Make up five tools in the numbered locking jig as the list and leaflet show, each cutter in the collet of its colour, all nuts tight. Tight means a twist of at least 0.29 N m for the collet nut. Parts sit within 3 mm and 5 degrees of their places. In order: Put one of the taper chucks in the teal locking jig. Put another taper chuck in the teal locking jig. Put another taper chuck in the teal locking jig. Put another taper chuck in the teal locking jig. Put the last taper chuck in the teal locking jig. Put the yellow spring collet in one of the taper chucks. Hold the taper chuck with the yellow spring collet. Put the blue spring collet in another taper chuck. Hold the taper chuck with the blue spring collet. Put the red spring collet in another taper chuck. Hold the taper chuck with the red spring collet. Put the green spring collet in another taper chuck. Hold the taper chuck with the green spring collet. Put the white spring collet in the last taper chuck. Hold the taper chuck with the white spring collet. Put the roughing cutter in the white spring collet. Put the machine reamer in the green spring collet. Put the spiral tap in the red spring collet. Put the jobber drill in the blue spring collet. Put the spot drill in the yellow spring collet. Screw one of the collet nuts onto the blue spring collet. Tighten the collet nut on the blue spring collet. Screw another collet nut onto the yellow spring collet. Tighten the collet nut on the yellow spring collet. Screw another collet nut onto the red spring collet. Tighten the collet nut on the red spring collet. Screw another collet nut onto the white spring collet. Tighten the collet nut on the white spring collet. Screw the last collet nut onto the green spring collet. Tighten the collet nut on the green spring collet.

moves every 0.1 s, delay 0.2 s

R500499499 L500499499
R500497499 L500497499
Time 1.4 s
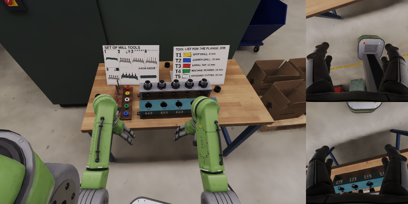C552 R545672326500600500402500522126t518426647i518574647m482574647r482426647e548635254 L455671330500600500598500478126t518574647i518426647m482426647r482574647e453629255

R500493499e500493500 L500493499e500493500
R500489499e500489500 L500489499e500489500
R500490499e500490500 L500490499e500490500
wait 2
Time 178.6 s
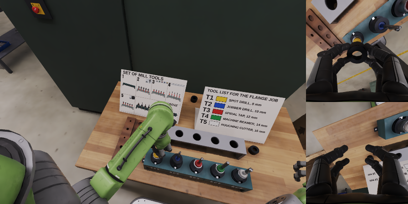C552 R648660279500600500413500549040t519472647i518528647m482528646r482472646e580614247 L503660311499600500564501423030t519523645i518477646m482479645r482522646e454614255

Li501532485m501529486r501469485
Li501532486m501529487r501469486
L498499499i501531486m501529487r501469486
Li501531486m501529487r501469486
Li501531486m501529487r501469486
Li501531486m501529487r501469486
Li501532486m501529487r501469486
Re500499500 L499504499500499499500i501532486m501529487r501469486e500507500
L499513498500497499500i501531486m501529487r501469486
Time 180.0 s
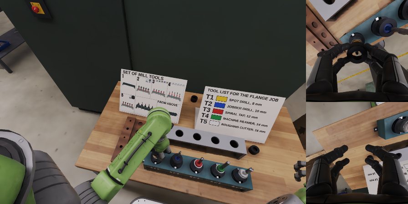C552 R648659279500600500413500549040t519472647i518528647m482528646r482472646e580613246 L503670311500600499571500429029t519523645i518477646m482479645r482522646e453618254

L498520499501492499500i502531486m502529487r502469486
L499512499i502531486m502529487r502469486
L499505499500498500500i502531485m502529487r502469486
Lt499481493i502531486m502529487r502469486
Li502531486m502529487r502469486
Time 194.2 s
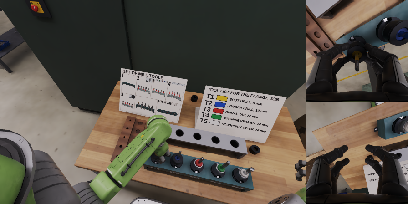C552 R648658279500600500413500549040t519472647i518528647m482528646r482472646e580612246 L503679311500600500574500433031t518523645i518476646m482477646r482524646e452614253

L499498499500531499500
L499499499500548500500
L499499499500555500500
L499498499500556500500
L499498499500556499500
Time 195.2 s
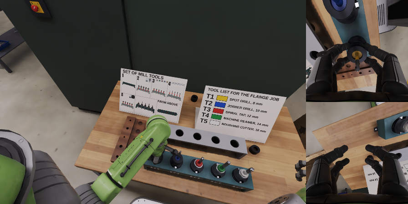C552 R648658279500600500413500549040t519472647i518528647m482528646r482472646e580612246 L503679311501600500441500419030t519522645i518477646m482478645r482524646e452619253

L499499499500556500500
L499499499500556500500
L499498499500556500500
L499499499500556500500
L499499499500556499500
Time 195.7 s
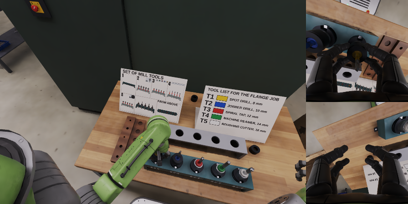C552 R648658279500600500413500549040t519472647i518528647m482528646r482472646e580612246 L503680311500600500400500505030t519522645i518477646m482478645r482524646e452623253

L499498499500556499500
L499499499500556500500
L499499499500556500500
L499498499500556500500
L499499500500556499500
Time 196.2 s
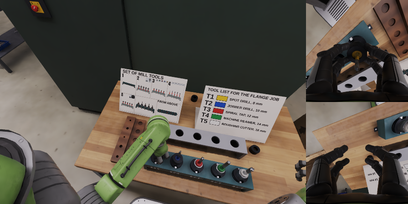C552 R648658279500600500413500549040t519472647i518528647m482528646r482472646e580612246 L503680311500600500449500586030t519522645i518477646m482478645r482524646e452627253

L499499500500556499500
L499498499500556500500
L499499500500556500500
L499499500500556499500t499491497i501516495m501514495r501484495
L499498499500555499500t500499500i500502500m500502500r500498500
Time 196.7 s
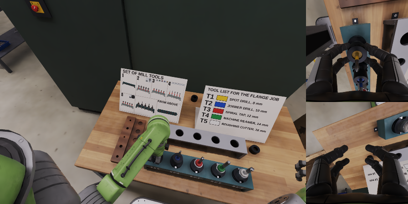C552 R648658279500600500413500549040t519472647i518528647m482528646r482472646e580612246 L503680311500600500545500589030t519522645i518477646m482478645r482524646e453631254

L499499499501545500500t500501500i500499500m500499500r500501500
L499499499500525500500t500501500i500499500m500499500r500501500
L499499499500508500500t500502500i500499500m500499500r500502500
Lt500503500i500499500m500498500r500502500
Lt500507500i500495500m500494500r500506500
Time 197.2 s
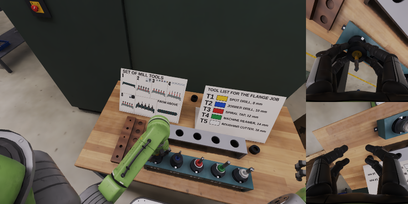C552 R648658279500600500413500549040t519472647i518528647m482528646r482472646e580612246 L503679311500600500592500538035t519524646i518474646m482475646r482526646e453634255

L499500499500496500500i500494500m500493500r500505500
L499500499500478500500t499504501
L499500500500458500500i500498500m500498500
L498500500500447500500
L498500499500444500500
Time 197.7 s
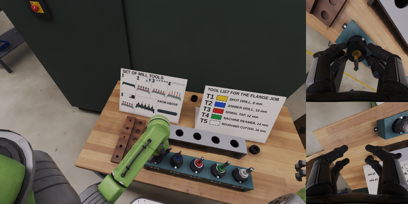C552 R648658279500600500413500549040t519472647i518528647m482528646r482472646e580612246 L503679311500600500583500556048t519531646i518468647m482468646r482531646e453634255

L498499499500444500500
L499499499500444500500
L499500499500444500500
L499500499500444500500
L499499499500445500500
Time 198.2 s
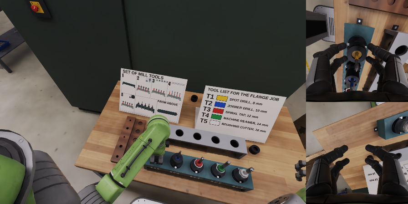C552 R648658279500600500413500549040t519472647i518528647m482528646r482472646e580612246 L503679311500600500499500600048t518532647i518468647m482468646r482532646e453629254

L499499499500445500500
L499500499500444500500
L499500499500444500500
L498500499500444500500e500495500
L499499499500445500500
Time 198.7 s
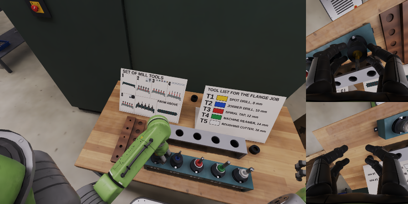C552 R648658279500600500413500549040t519472647i518528647m482528646r482472646e580612246 L503680311500600500416500554048t518532647i518468647m482468646r482532646e452624253

L499499499500444500500
L499499499500444500500e500494500
L498500500500444500500e500498500
L498500499500444500500e500501500
L499499499500444500500e500500499
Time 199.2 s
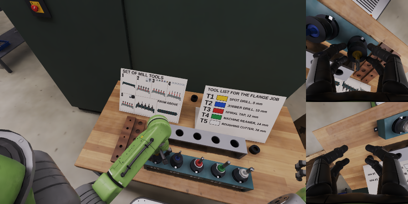C552 R648658279500600500413500549040t519472647i518528647m482528646r482472646e580612246 L503679311500600500408500460048t518532647i518468647m482468646r482532646e452621253

L499499499500444500500e500501500
L499500499500444500500e500500500
L499500499500444500500
Re500499500 L499499499500445500500e499501499
L499499499500444500500t500497500i500503500m500502500r500498500
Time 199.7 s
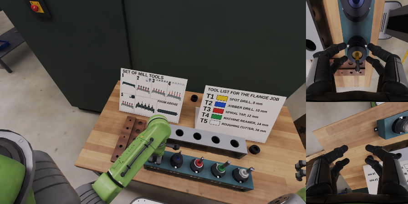C552 R648658279500600500413500549040t519472647i518528647m482528646r482472646e580612246 L503679311500600499483499401048t518532647i518468647m482468646r482532646e452621253

L499500499500444500500t500491500i500508500m500508500r500492500
L499499500500448500500t500494500i500511500m500511500r500490500
L498500499500466500500t500494500i500505500m500504500r500495500
L499499499501486500500t500499500i500505500m500499500r500495500
Lt500491497i500509497m500511497r500490497
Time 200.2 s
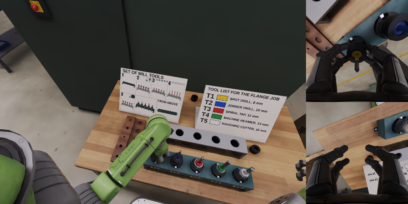C552 R648657279500600500413500549040t519472647i518528647m482528646r482472646e580611246 L503679311500600499570499429034t518525647i518475647m482474647r482525647e452618253

Lt500485495i500520493m500522493r500480493
L498499499500504500500i500519493r500482493
L498499499500523500500t500488496m500519494r500483494
L499499499500543500500i500517494m500517494
L499499499500555500500m500518494
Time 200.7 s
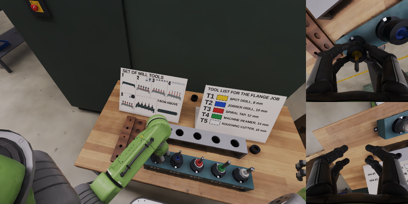C552 R648657279500600500413500549040t519472647i518528647m482528646r482472646e580611246 L503679311500600500570500429030t519523646i518477646m482476646r482523646e452617253

L499499499500558499500t499487495i500519493m500520493r500481493
L499499500500558499500t499486495i500521492m500522492r500479492
L499499500500557500500t499485495i500522492
L499499500500557500500
L499499500500558499500
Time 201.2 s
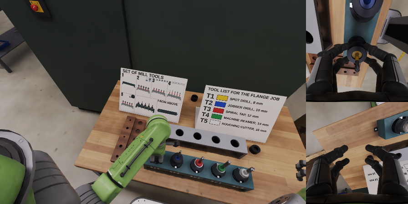C552 R648657279500600500413500549040t519472647i518528647m482528646r482472646e580611246 L503679311500600500482500402029t519522646i518477646m482476646r482523646e452621253

L499499500500558499500
L499499499501558500500
L499499499501558500500
L499499500500558500500
L499499500500557499500
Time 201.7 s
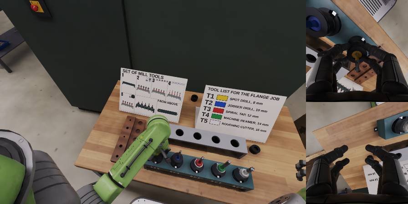C552 R648657279500600500413500549040t519472647i518528647m482528646r482472646e580611247 L503679311500600500407500464029t519522646i518477646m482476646r482523646e452625253

L499499500500558499500t499486495i500520493
L499499499500558500500
L500499499500558500500
L500499499500558500500
L499499499500557499500
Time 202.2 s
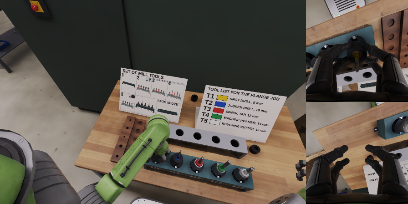C552 R648657279500600500413500549040t519472647i518528647m482528646r482472646e580611246 L503679311500600500421500561029t519522646i518477646m482476646r482523646e453629254

L500499499500558499500
L500499499500557500500
L500499499500558500500
L499499499500558499500
L499499499500558499500
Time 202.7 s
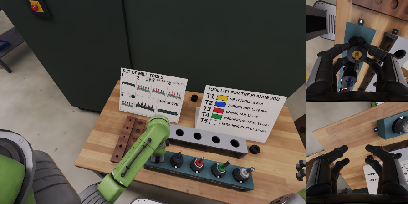C552 R648657279500600500413500549040t519472647i518528647m482528646r482472646e580611246 L503679311500600500510500599029t519522646i518477646m482476646r482523646e453633254

L499499499500556500500t499489496i501517494m501517494r501483494
L499499499500549500500t499487496i501520493m501520493r501481493
L499499499500539499500t499486495i501521492m501521492r501479492
L500499498500524499500t498488496i501521492m501521493r501477492
Lt497491496i501519493m501520493r501479493
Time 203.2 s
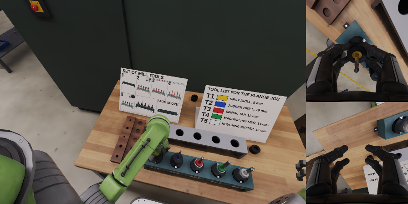C552 R648657279500600500413500549040t519472647i518528647m482528646r482472646e580611246 L503679311500600500586500551026t520520646i518477646m482476646r482524646e454636255

Lt497493497i501516494m501518494r501480493
L501499497500502500500t497494497i501515495m501517494r501481494
L500499499500500500500i502514495m502516494r502481494
L499499499i502514495m502516494r502481494
Li502514495m502517494r502481494
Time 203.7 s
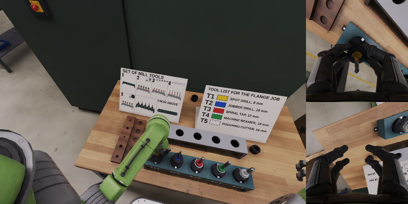C552 R648657279500600500413500549040t519472647i518528647m482528646r482472646e580611246 L503679311500600500592500539026t520520646i518479646m482476646r482525646e454637255

Li502514495m502517494r502481494
L499500499500500500500i502514495m502517495r502481494
Li502514495m502517495r502481494
Lt498492498i502514495m502517495r502481494
Li502514495m502517494r502481494
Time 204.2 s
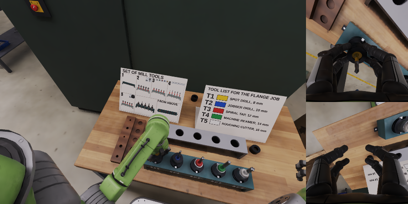C552 R648657279500600500413500549040t519472647i518528647m482528646r482472646e580611246 L503679311500600500591500541026t519521645i518479646m482476646r482525646e454637255

Lt499492498i502513496m502516495r502482495
L499499499500502500500t499496499i501506498m501508498r501491498
L500499498500503500500t500500499i500500501m500500501r500500501
L500499497500503500500t500501500i500499500m500499500r500501500
Lt500502500i500499500m500499500r500501500
Lt500502500i500499499m500498499r500502499
L500500498t500503499i500497499m500497499r500503499
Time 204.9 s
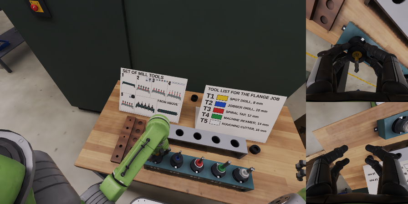C552 R648657279500600500413500549040t519472647i518528647m482528646r482472646e580611246 L503679311500600500592500539030t519523646i518477646m482474647r482527647e454637255

Lt499509500i500491500m500492500r500507500
Lt499510500i500490500m500494500r500506500
Lt499506501i500492501m500496501r500503501
Li500497500
L497494501500497500500
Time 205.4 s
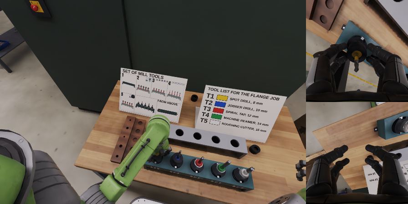C552 R648657279500600500413500549040t519472647i518528647m482528646r482472646e580611246 L503679311500600500592500539049t519532646i518468646m482467646r482533646e454637255

L496486503500491500500i500501500
L491480511501484500500
L483477521500477500500
L476480532500473500500
L471484539500472500500
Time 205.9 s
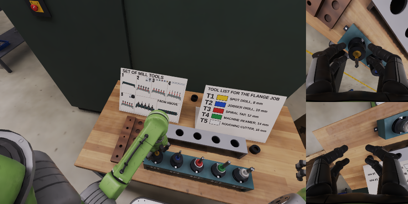C552 R648657279500600500413500549040t519472647i518528647m482528646r482472646e580611246 L501673314500600500585500553050t518533647i518467646m482467647r482533647e455634256

L468490543500472500500
L467493545500472501500
L466496545501471501500
L465498544501471501500
L463498541501472501500
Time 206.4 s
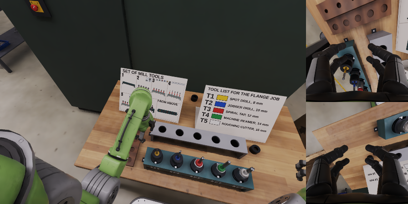C552 R648657279500600500413500549040t519472647i518528647m482528646r482472646e580611246 L486667335501600499549501587050t518533647i518467646m482467647r482533647e458628266

L460498538501472501500
L457497532502472500500
L454497526501472500500
L451496519501472501500
L449496512501471501500
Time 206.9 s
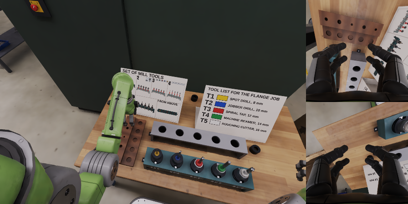C552 R648657279500600500413500549040t519472647i518528647m482528646r482472646e580611246 L467666355501600499501501600050t518533647i518467646m482467647r482533647e456625280

L448495505501471501500
L447495498501472501500
L447494492501472501500
L448494486500472500500
L448493483500472500500
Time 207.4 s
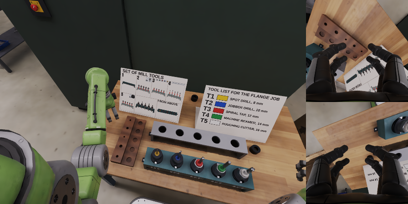C552 R648657279500600500413500549040t519472647i518528647m482528646r482472646e580611246 L441664359500600500452500588050t518533647i518467646m482467647r482533647e449621285

L448494481500472501500
L448494480500472501500
L448494480499472501500
L448494480499472500500
L449494480500472501500
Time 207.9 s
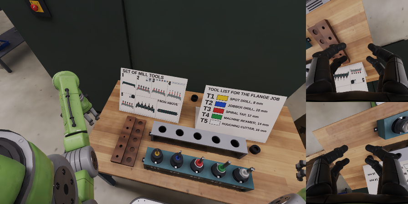C552 R648657279500600500413500549040t519472647i518528647m482528646r482472646e580611246 L414661350501600501416500554050t518533647i518467646m482467647r482533647e442619281

L450494480500472501500
L451493481500472501500
L459494484500476500500
L471496488500481501500
L484498493499488501500
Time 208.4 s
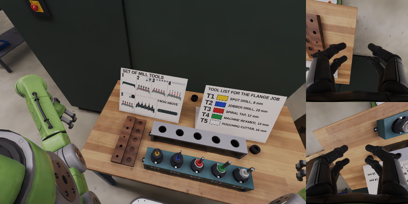C552 R648657279500600500413500549040t519472647i518528647m482528646r482472646e580611246 L389658341501600500400501507050t518533647i518467646m482467647r482533647e433615280

R500500499
hold
L500499499
hold
R500497499 L499497499
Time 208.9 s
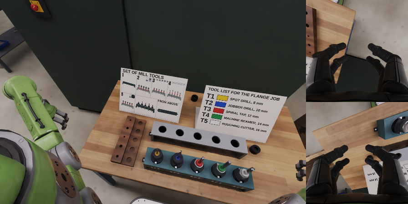C552 R648657279500600500413500549040t519472647i518528647m482528646r482472646e580611246 L383658339500600500400500492050t518533647i518467646m482467647r482533647e430613281

R499491499e500492500 L500492499e501490499
R500487499e500487500 L500487499e501485499
R500487499e500487500 L500487499e501486499
hold
hold
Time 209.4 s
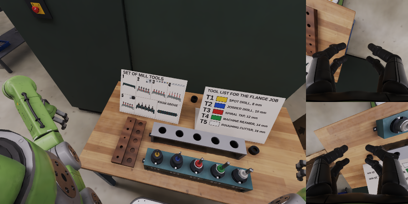C552 R648657279500600500413500549040t519472647i518528647m482528646r482472646e580612246 L383658339500600500400500493050t518533647i518467646m482467647r482533647e430613280

hold
hold
hold
B501500500
B506501500
B514502500
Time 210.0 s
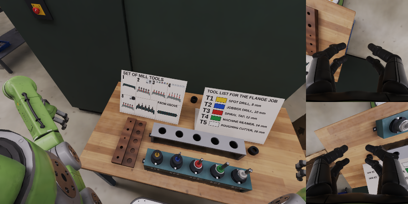C552 R648657279500600500413500549040t519472647i518528647m482528646r482472646e580611246 L383658339500600500400500493050t518533647i518467646m482467647r482533647e430612280

B524503500
B534504500
B543505500
B549505500
B554506500
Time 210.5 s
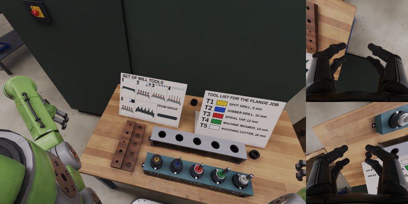C551 R648657280500600501413499549040t519472647i518528647m482528646r482472646e581611249 L383657340500600500400500493050t518533647i518467646m482467647r482533647e430613283

B557506500
B558507500
B556506500
B553506500
B548506500
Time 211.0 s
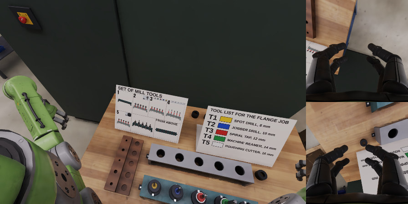C552 R648657279500600500413500549040t519472647i518528647m482528646r482472646e580611246 L383658339500600499400500493050t518533647i518467646m482467647r482533647e430612280

B543505500
B535504499
B525503500
B515502500
hold
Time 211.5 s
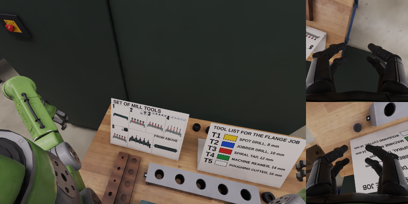C552 R648657278500600500413500549040t519472647i518528647m482528646r482472646e580611244 L383658338500600499400500492050t518533647i518467646m482467647r482533647e430612279

hold
hold
hold
hold
hold
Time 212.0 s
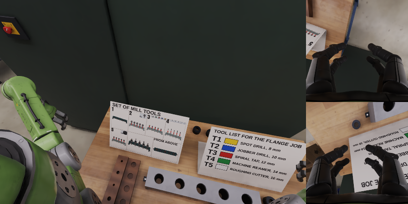C552 R648657279500600500413500549040t519472647i518528647m482528646r482472646e580611246 L383657338500600500400500492050t518533647i518467646m482467647r482533647e430612280

hold
hold
hold
R493497504500498500500t500499500i500502500m500501500r500499500
R485494513500496500500t500493500i500507500m500507500r500493500
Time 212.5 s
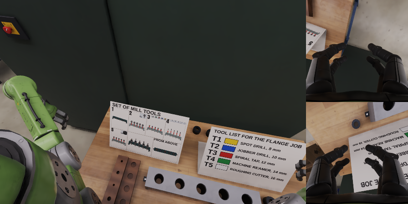C552 R648657279500600500413500549040t519472647i518528647m482528646r482472646e580611246 L383658339500600499400500493050t518533647i518467646m482467647r482533647e430612280

R475491525500493500500t500492500i500508500m500508500r500492500 L500500500
R468489533501491500500
R463488537500490500500
R462488538500490500500
R461490538500490500500
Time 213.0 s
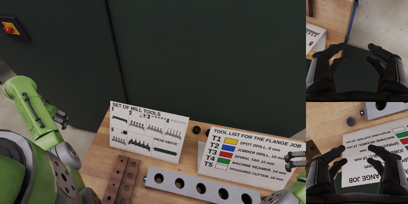C552 R639654288500600500409500541054t519465647i518535647m482535646r482465646e576610248 L383658339500600500400500493050t518533647i518467646m482467647r482533647e430612281

R461492538501490501500e490500512
R461494538501490501500e491501514
R462495539501490501500
R462497539500490501500
R461498539500490501500
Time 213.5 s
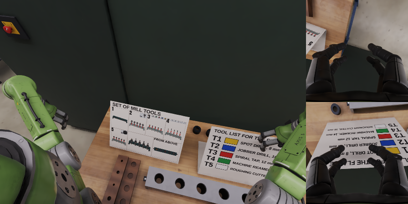C552 R619649309501600500403501524056t519464647i518536647m482536646r482464646e570609254 L383657339500600500400500492050t518533647i518467646m482467647r482533647e430612281

R461499539501490500500
R461499539501491500500
R461501538501490501500
R462503538501490501500e492496523
R463507538501490500500e491499525 Le500498500
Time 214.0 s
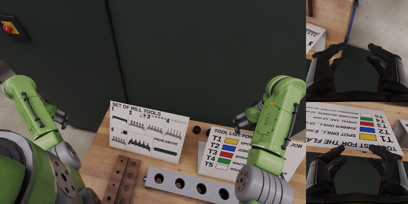C552 R599648329501600499400501507056t519464647i518536647m482536646r482464646e566608264 L383657339500600499400500493050t518533647i518467646m482467647r482533647e430612280

R464511537501490500500
R467518533501490501500
R471522530502490501500
R476530525502490500500
R480535520502490500500
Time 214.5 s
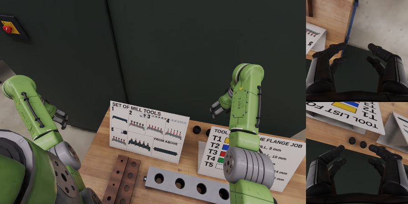C552 R581653349500600499401500489056t519464647i518536647m482536646r482464646e561608276 L383657339500600499400500493050t518533647i518467646m482467647r482533647e430611280

R485542515501490500500
R489547511501491501500
R494552506501491501500
R498554503502490500500
R501554500502490500500
